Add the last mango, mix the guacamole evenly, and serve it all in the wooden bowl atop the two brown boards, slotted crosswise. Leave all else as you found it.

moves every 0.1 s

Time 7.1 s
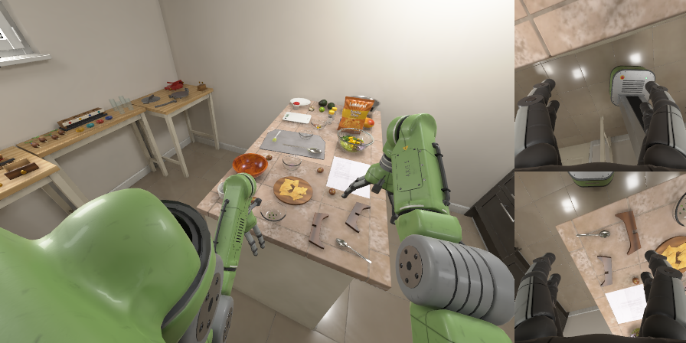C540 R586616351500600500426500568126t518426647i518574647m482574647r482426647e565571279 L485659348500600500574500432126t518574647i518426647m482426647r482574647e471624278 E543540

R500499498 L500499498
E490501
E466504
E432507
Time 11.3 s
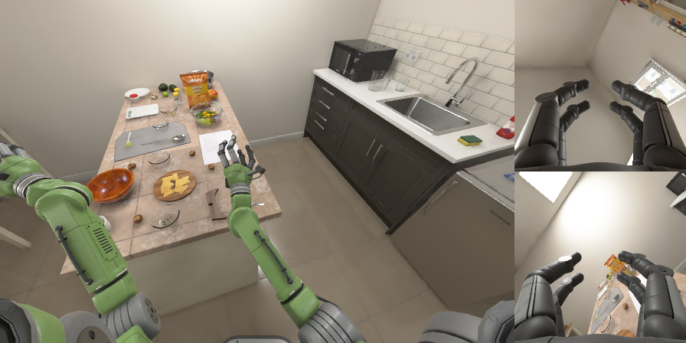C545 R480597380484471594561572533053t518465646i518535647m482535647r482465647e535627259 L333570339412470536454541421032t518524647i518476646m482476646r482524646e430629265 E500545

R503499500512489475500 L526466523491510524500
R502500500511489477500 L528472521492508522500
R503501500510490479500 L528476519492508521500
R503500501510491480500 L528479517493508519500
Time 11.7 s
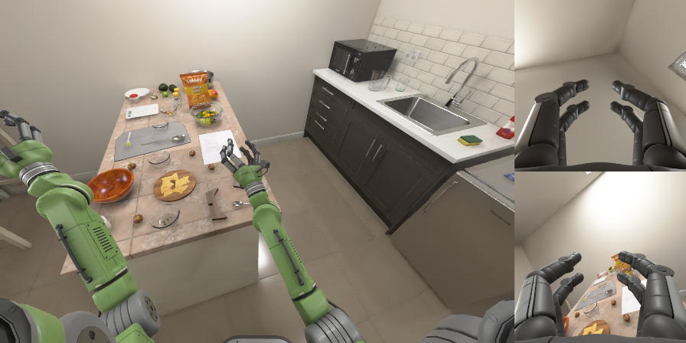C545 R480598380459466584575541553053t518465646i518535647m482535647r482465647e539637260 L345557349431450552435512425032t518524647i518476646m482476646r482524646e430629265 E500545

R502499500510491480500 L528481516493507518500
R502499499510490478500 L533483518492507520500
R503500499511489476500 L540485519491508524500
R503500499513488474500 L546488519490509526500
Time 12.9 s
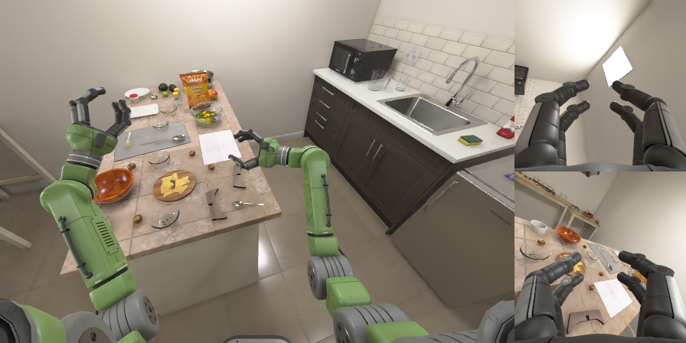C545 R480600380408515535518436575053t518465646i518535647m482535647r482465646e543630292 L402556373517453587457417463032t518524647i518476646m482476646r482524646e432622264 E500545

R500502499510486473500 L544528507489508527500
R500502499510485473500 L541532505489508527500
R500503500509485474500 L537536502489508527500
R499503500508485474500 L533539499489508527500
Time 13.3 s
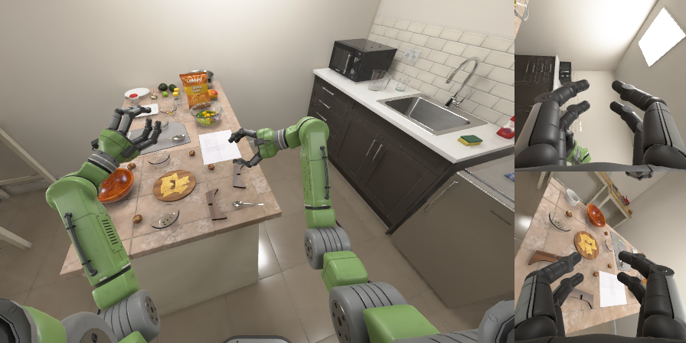C545 R480602380414546520475427564053t518465646i518535647m482535647r482465647e541617304 L421571376540479589491402481032t518524647i518476646m482476646r482524646e433621264 E500545

R499504499508484474500 L531541497488508527500
R499504499507484474500 L526542495488508528500
R499504499507485474500 L522542493488507528500
R499505499506485474500 L517543491488507527500
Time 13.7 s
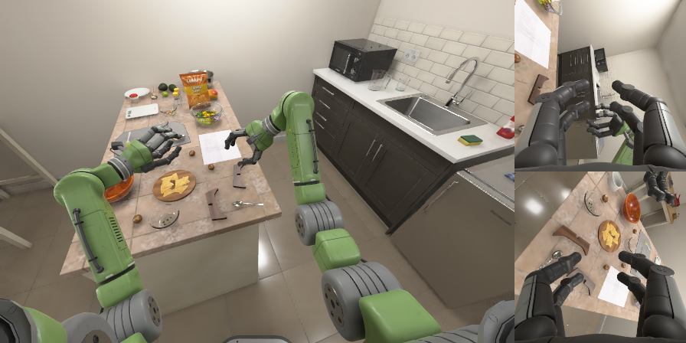C545 R480605380434575508436438545053t518465646i518535647m482535647r482465647e534603312 L432590374551513585530405497032t518524647i518476646m482476646r482524646e435620264 E500545

R499506499505484474500 L513544489488507527500
R499507499504484475500 L509543487488507527500
R499509499504484475500 L506540485488507527500e504500503
R499510498503484475500 L504538484488507527500e505501503
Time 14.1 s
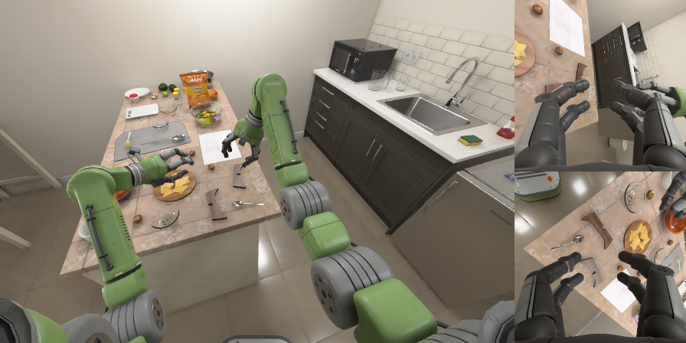C545 R480609380465594501409465522053t518465646i518535647m482535647r482465647e523589315 L436610369547548574565425507032t518524647i518476646m482476646r482524646e437620263 E500545

R498511498502484475500 L502536483488506527500
R499510498502486478500 L500530484489505523500
R500508497502490483500 L500523487491504517500
R501504497501494490500 L501512492494503511500
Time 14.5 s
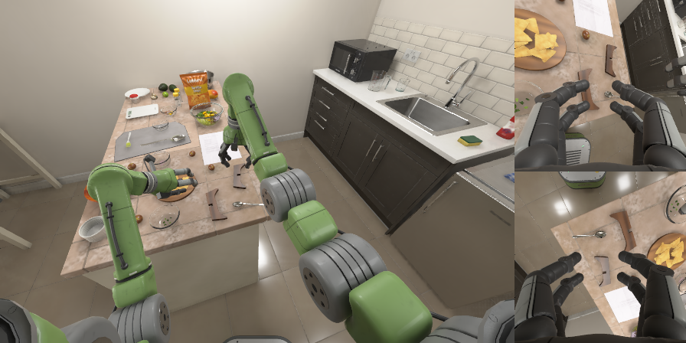C545 R480615380496600499400496502053t518465646i518535647m482535647r482465647e513581315 L436625362532572562587452511032t518524647i518476646m482476646r482524646e440621262 E500545

R501501498501498496500 L502504496
L502500498
R502499498
hold
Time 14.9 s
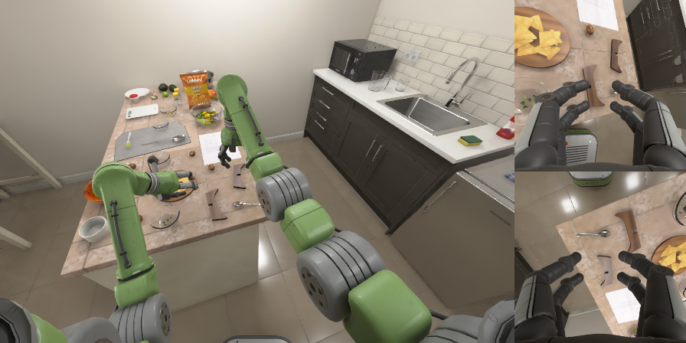C545 R480615380500600500400500500053t518465646i518535647m482535647r482465647e512581315 L436627361530575560589456511032t518524647i518476646m482476646r482524646e441621263 E500545

hold
L501499499
hold
R503499496 L503499498
hold
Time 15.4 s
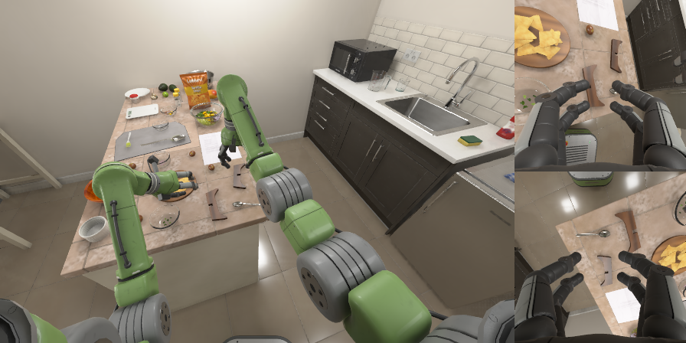C545 R480615380500600500400500500053t518465646i518535647m482535647r482465647e512581315 L436627361530575560589456511032t518524647i518476646m482476646r482524646e441621262 E500545

hold
hold
hold
B502502500
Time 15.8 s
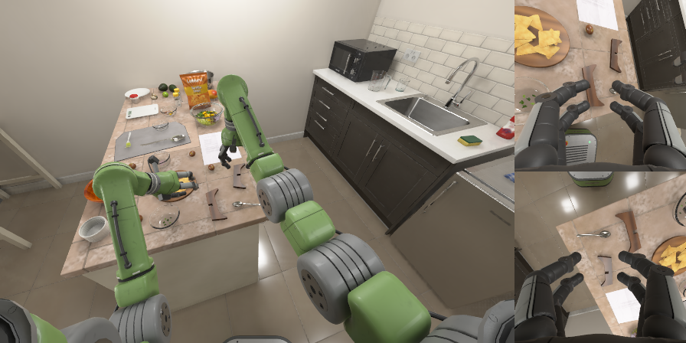C545 R480615379500600500400500500053t518465646i518535647m482535647r482465647e512581314 L436627361530575560589456511032t518524647i518476646m482476646r482524646e441621262 E500545

B508508501
R501499498 B518517503
B527527505
L495503504 B535536507
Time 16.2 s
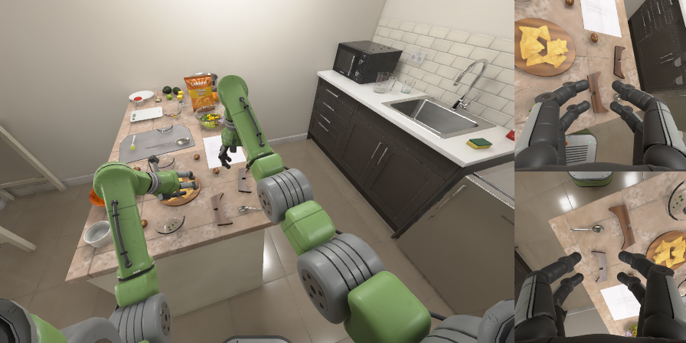C544 R480615380499600501400499500053t518465646i518535647m482535647r482465647e512581315 L435626362529575560589456511032t518524647i518476646m482476646r482524646e440621263 E500545

B540541508
B543543508
B541541507
B537537507
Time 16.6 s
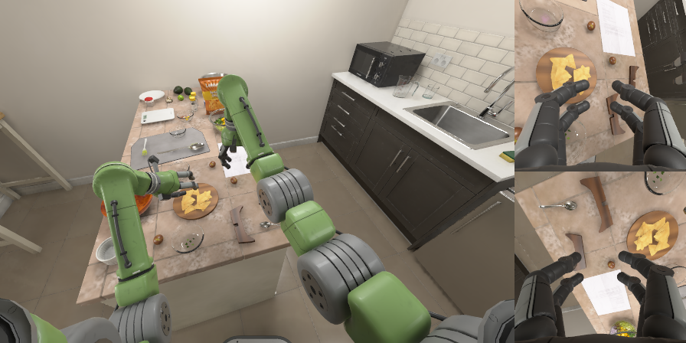C545 R481616379500600500400500500053t518465646i518535647m482535647r482465647e516581311 L437627361530575559589455511032t518524647i518476646m482476646r482524646e444621259 E500545

B529529506
B521521504
B510510501
hold
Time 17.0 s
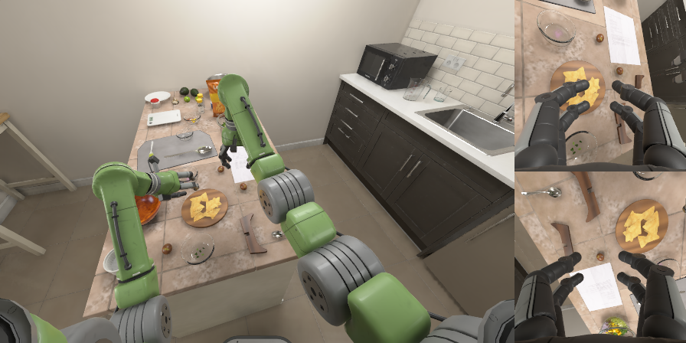C545 R481616379500600500400500500053t518465646i518535647m482535647r482465647e514581312 L437627360530575559589455511032t518524647i518476646m482476646r482524646e443621260 E500545

hold
hold
hold
hold
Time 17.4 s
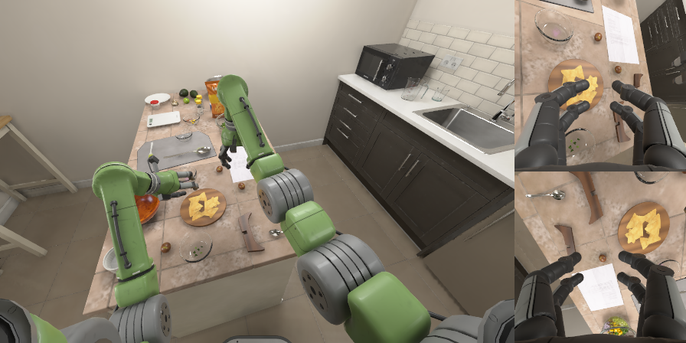C545 R480615380500600500400500500053t518465646i518535647m482535647r482465647e511581315 L436626362530575560589456511032t518524647i518476646m482476646r482524646e440621263 E500545

hold
hold
hold
hold
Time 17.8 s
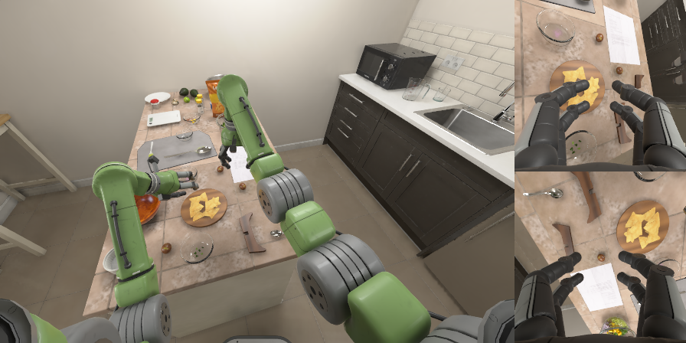C545 R481615379500600500400500500053t518465646i518535647m482535647r482465647e513581314 L436627361530575560589456511032t518524647i518476646m482476646r482524646e441621262 E500545

hold
R502502497 L501502499
R501509499e500509501 L500509500e499509502
R500518499e500518501 L500518500e500517501
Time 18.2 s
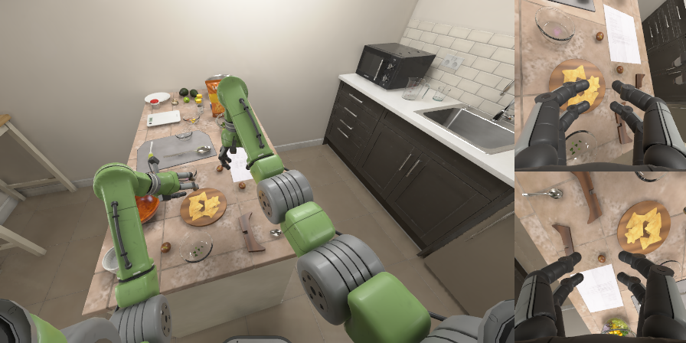C545 R480616379500600500400500500053t518465646i518535647m482535647r482465647e512580315 L436628361530575560589456511032t518524647i518476646m482476646r482524646e441620263 E500545

R501523499e500523501 L500523499e500522500
R501524498e500524500 L501524499e500523500
R502522498e500523501 L502522499e500523501
R502517497e500520501 L502518498e499521503
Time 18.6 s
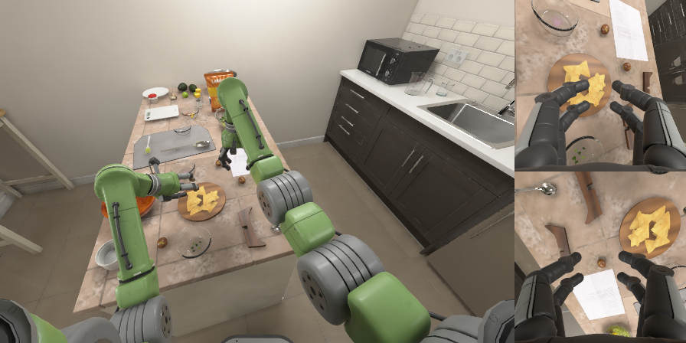C545 R480617379500600500400500500053t518465646i518535647m482535647r482465647e512581314 L436628361530575560589456511032t518524647i518476646m482476646r482524646e441620262 E500545

R502511498e500514501 L501511498e499517504
hold
hold
hold
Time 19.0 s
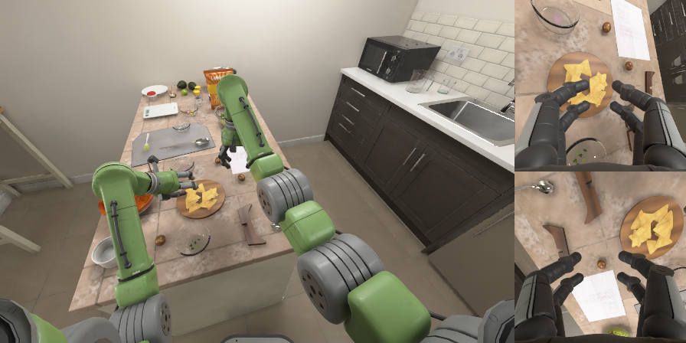C545 R480615379500600500400500500053t518465646i518535647m482535647r482465647e512581314 L436627361530575560589456511032t518524647i518476646m482476646r482524646e441621263 E500545

hold
hold
R505502497500509500500
R508505497500519500500
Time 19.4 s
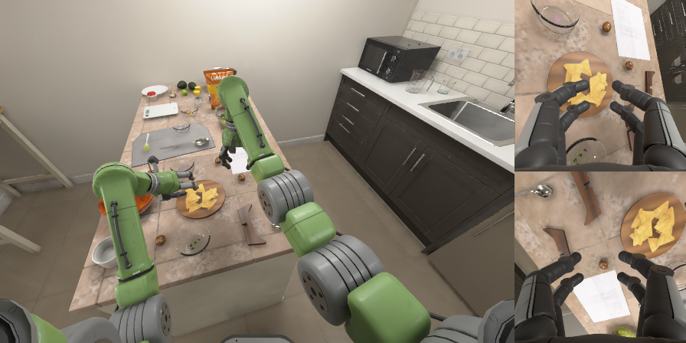C545 R481616379500600500400500509053t518465646i518535647m482535647r482465646e513581314 L436627361530575560589456511032t518524647i518476646m482476646r482524646e441621263 E500545

R513510498500529500500
R516512498500537500500
R517513497500540500500
R516513497500541500500
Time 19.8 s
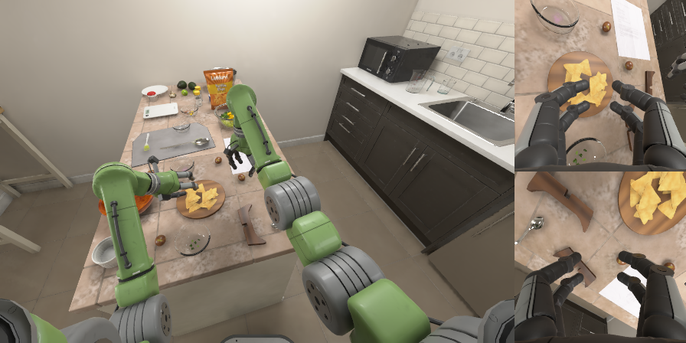C545 R487622379500600500420500560053t518465646i518535647m482535647r482465647e516584312 L436627361530575560589456511032t518524647i518476646m482476646r482524646e441621263 E500545

R516514498500541500500
R516514498500541500500
R517513498500541500500
R517513498500541500500
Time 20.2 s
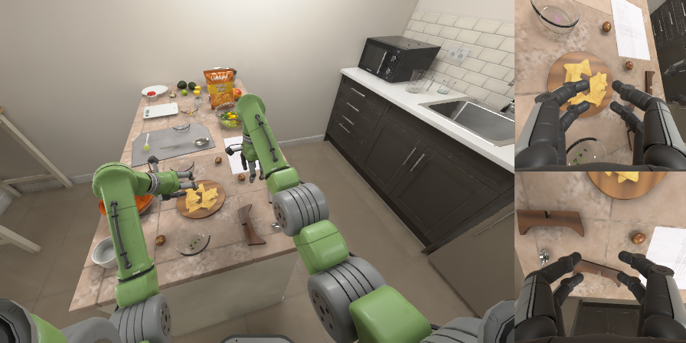C545 R494628379500600500470500595053t518465646i518535647m482535647r482465647e521587310 L436627361530575560589456511032t518524647i518476646m482476646r482524646e441621263 E500545

R516513498500541500500
R516513498500541500500
R517513498500541500500
R516514498500541500500
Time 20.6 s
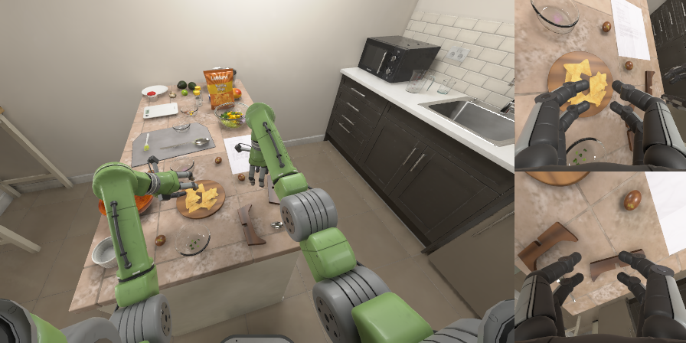C545 R501634379500600499531500595053t518465646i518535647m482535647r482465647e525588308 L436627361530575560589456511032t518524647i518476646m482476646r482524646e441621263 E500545

R516513498501541500500
R516513498501541500500
R516513498500541500500
R516513498500541500500e508506497
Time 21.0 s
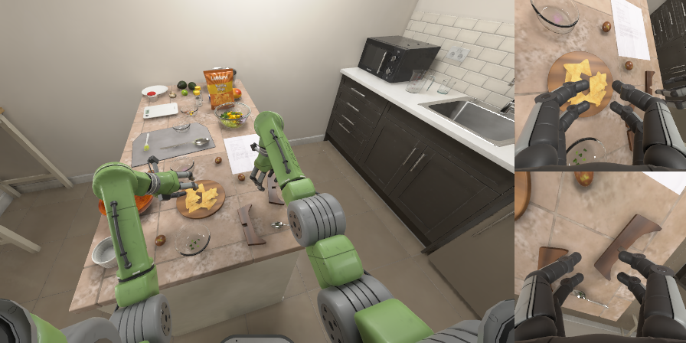C545 R507640378500600500581500559053t518465646i518535647m482535647r482465647e528589305 L436627361530575560589456511032t518524647i518476646m482476646r482524646e441621263 E500545

R516514498500541500500e508509498
R515513498500540500500
R513510498500533500500
R510507498500523500500
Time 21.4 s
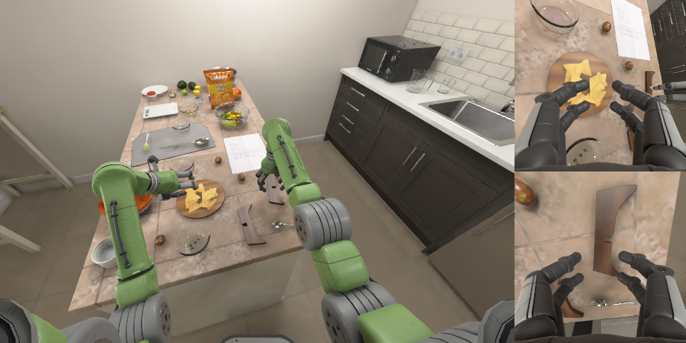C545 R513645378500600500600500509053t518465646i518535647m482535647r482465647e532591304 L436627361530575560589456511032t518524647i518476646m482476646r482524646e440621263 E500545

R505503498500512500500
hold
hold
hold
hold
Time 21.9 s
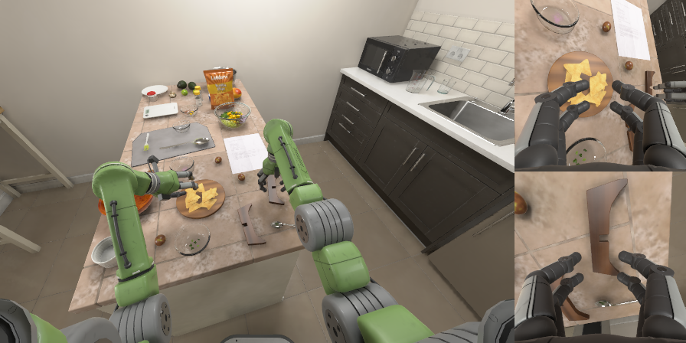C545 R514646378500600500600500502053t518465646i518535647m482535647r482465647e532591303 L436627361530575560589456511032t518524647i518476646m482476646r482524646e441621263 E500545

R500499500
hold
hold
hold
R500505500
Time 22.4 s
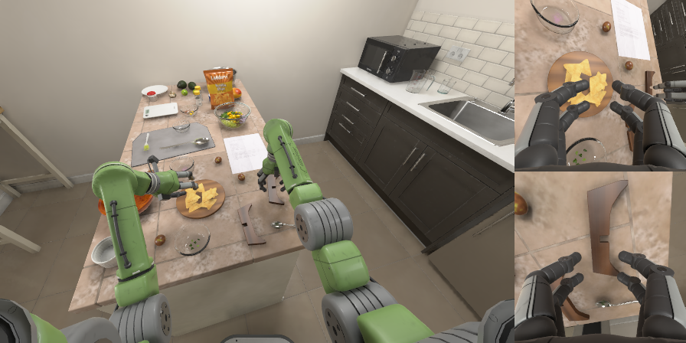C545 R513646378500600500600500503053t518465646i518535647m482535647r482465647e532591304 L436627361530575560589456511032t518524647i518476646m482476646r482524646e440621263 E500545

R501511500
R501517500501499500500
R501520501
R501519500
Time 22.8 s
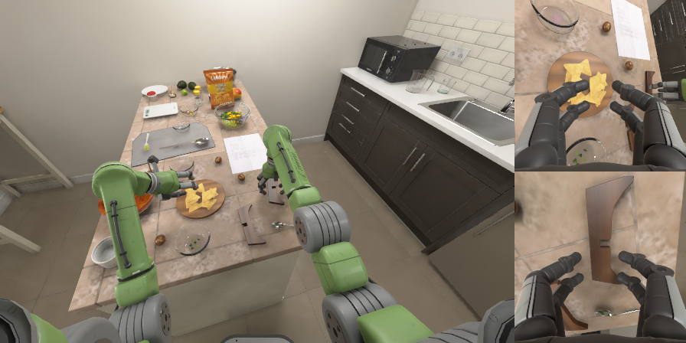C545 R513653379500600500600500503053t518465646i518535647m482535647r482465646e532595304 L436627361530575560589456511032t518524647i518476646m482476646r482524646e440621263 E500545

R501514500
R500510499
R501506498
R501503498
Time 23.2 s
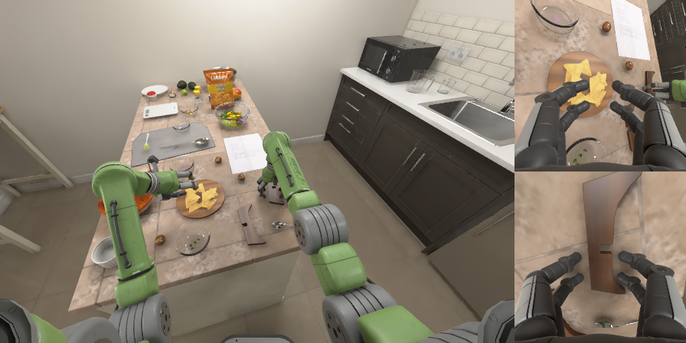C545 R513658379500600500600500503053t518465646i518535647m482535647r482465647e532597304 L436627361530575560589456511032t518524647i518476646m482476646r482524646e440621263 E500545

hold
hold
Rt500502500i500497500m500497500r500503500
Rt500508500i500492500m500492500r500508500
Rt500512500i500488500m500488500r500512500
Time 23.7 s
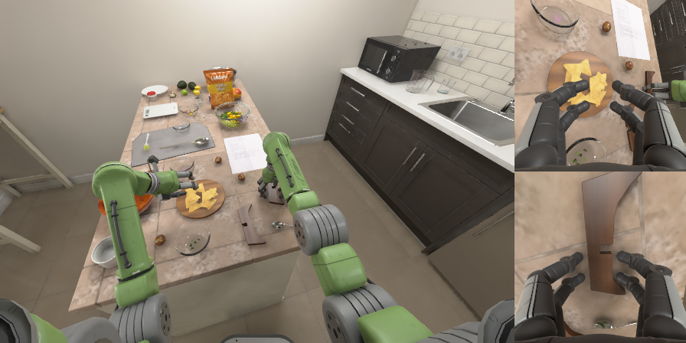C545 R513658379500600500600500503044t518470646i518530647m482531647r482469647e532597304 L436627361530575560589456511032t518524647i518476646m482476646r482524646e440621263 E500545

Rt500511500i500489500m500488500r500512500
Rt500507498i500489497m500489497r500512497
Rt500517494i500474490m500473490r500525490
Rt500527487i500461479m500459479r500539480
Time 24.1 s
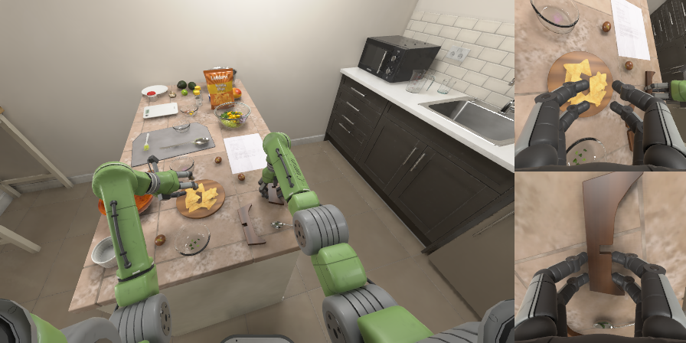C545 R513658379500600500600500503030t518477646i518523646m482524646r482476646e532597304 L436627361530575560589456511032t518524647i518476646m482476646r482524646e440621263 E500545

Rt500529486i500460478m500459478r500541478
hold
Ri500461479m500460479r500540479
Ri500460479
Rm500459478
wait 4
R501492499 L510497499498503498500
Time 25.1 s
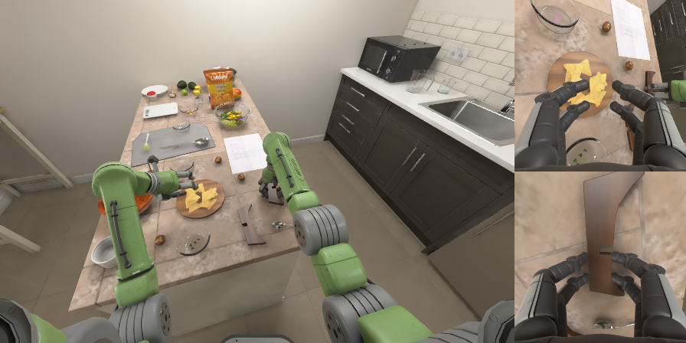C545 R513658379500600500600500503029t518478645i518523646m482524646r482476646e532597304 L436627361530575560589456511032t518524647i518476646m482476646r482524646e440621263 E500545

R502484499500499500500 L521494499495506496500
R506478499502495500500e503497498 L533492499491508494500e500492507
R513476498505489500500 L542490499489510492500
R524481497509479500500 L546488500487512491500
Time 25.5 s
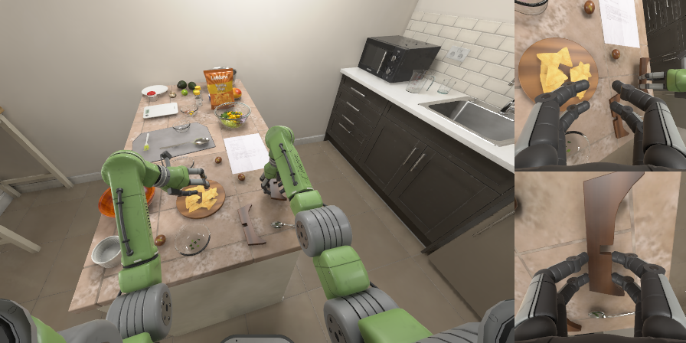C545 R516650379500600504599500512029t518478645i518523646m482524646r482476646e534597302 L449624361543578547586449507032t518524647i518476646m482476646r482524646e441616268 E500545

R531486497512470500500 L547488499487513490500
R529489497513466500500 L547488499488513490500
R523489498514465500500 L546489499488512491500
R517490498515465500500 L545489499488512491500
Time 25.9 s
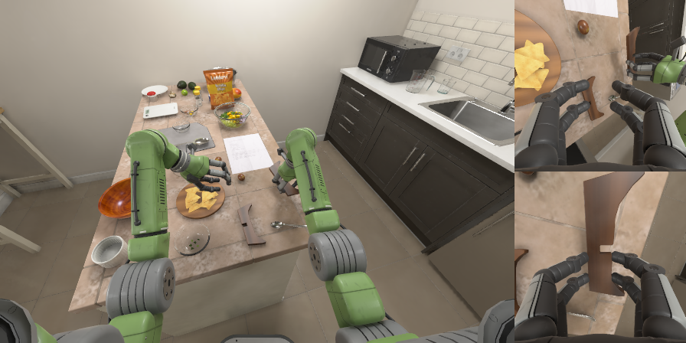C545 R527645379493597522583493556029t518478645i518523645m482524646r482476646e541606292 L470619361560577522579438502032t518524647i518476646m482476646r482524646e443605278 E500545

R513490498515465500500e514521485 L544490499489512491500
R510491498514464500500 L536492499491510492500
R507491498514464500500 L526494499493507494500
R503490498514465500500 L513496499
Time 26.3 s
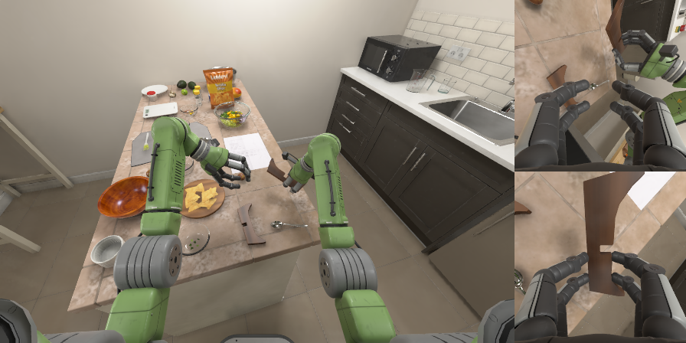C545 R531640379477591535543477587029t518478645i518523645m482524646r482476646e547613286 L486615360570571501571430500032t518524647i518476646m482476646r482524646e446596286 E500545

R500489498514465500500
R497489498515464500500
R493490499515464500500
R490490500515465500500 L500500499
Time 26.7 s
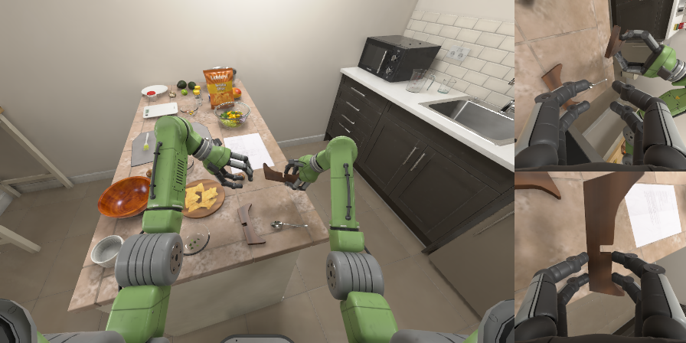C545 R529635379457583537494457590029t518478645i518523645m482524646r482476646e551615286 L487615360570571501571430500032t518524647i518476646m482476646r482524646e446596287 E500545

R487490500514465500500
R483490500514465501500
R479490500514465501500
R475489500515465500500
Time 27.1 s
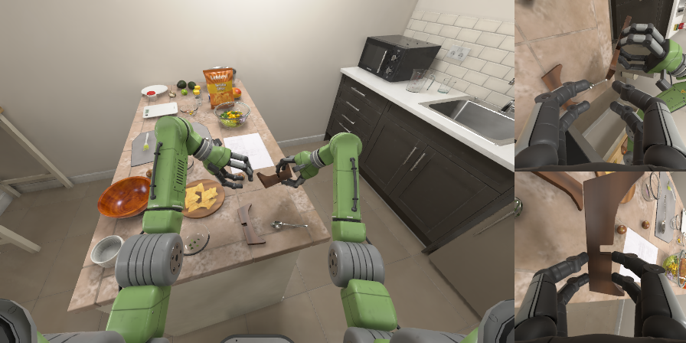C545 R522631379439575526453440565029t518478645i518523645m482524646r482476646e552613291 L487615360570571501571430500032t518524647i518476646m482476646r482524646e446596287 E500545

R471489500515464500500
R465489500514465500500
R461489500514467500500
R463491500512472501500
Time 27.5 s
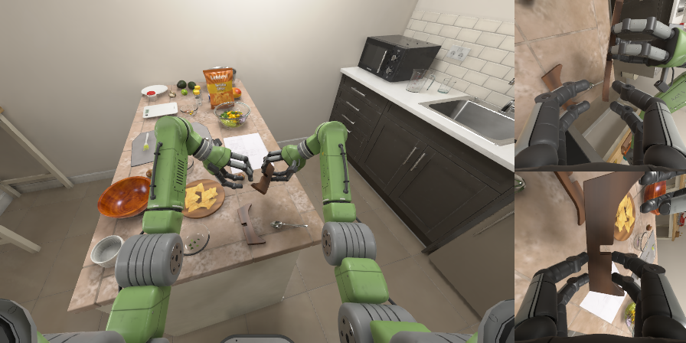C545 R507627379431572507430431518029t518478645i518523645m482524646r482476646e548607301 L487615360570571501571430500032t518524647i518476646m482476646r482524646e446596287 E500545

R471494499508480501500
R484496498504490500500
R496497498502497500500
hold
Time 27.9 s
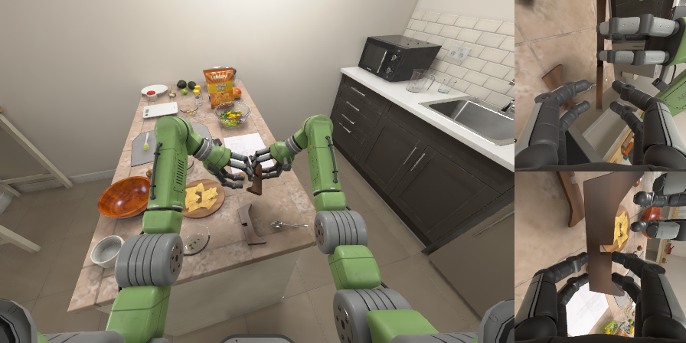C545 R499625379430571499429430499029t518478645i518523645m482524646r482476646e545603305 L487615360570571501571429500032t518524647i518476646m482476646r482524646e446596286 E500545

hold
hold
hold
L499500499
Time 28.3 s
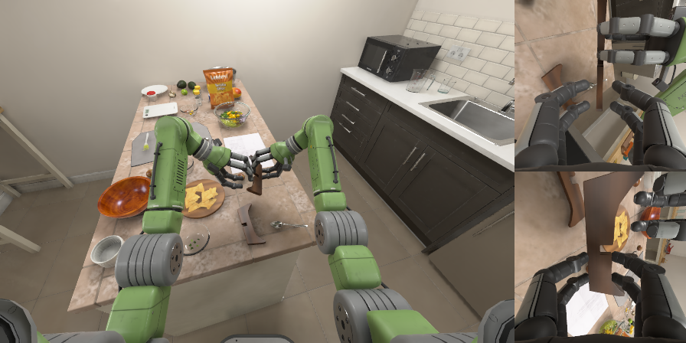C545 R499625379429571499429429499029t518478645i518523645m482524646r482476646e545603305 L487615360570571501571430500032t518524647i518476646m482476646r482524646e446596286 E500545

L498500499
hold
hold
hold
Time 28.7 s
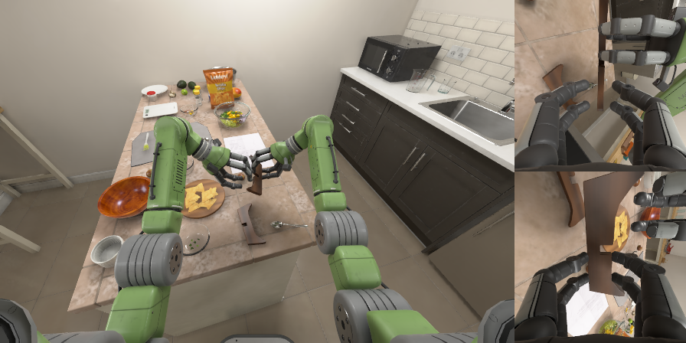C545 R499625379429571500429429499029t518478645i518523645m482524646r482476646e545603305 L486615360570571501571430500032t518524647i518476646m482476646r482524646e446596287 E500545

L505503499499501500500
L509508499
L513512499499501499500
L516515499500502499500e506505502
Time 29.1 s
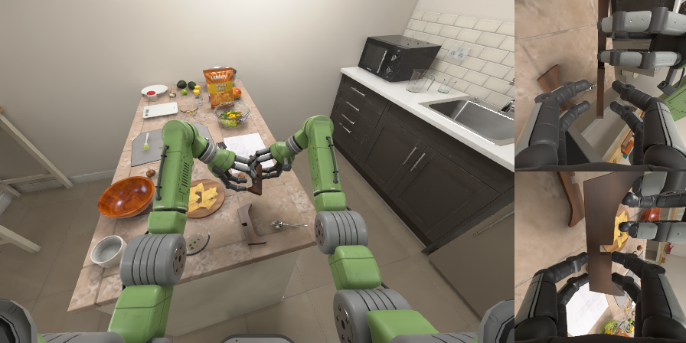C545 R499625379429571499429429499029t518478645i518523645m482524646r482476646e545603305 L491619360571570498570429500032t518524647i518476646m482476646r482524646e447598287 E500545

L515514499500501500500
L512511498
L509508498
L506506499
